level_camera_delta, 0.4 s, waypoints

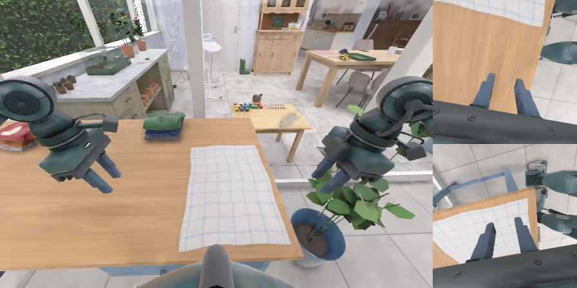R 250 306 236, -21 98 0, 1 0 -100, 33. L -251 305 238, 21 98 0, 1 0 -100, 33. Base. Head 0 39. Camera 1304, 0 63 78, 100 0 0

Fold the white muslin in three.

R500500500500500500500 L500500500 B500462500 E500500
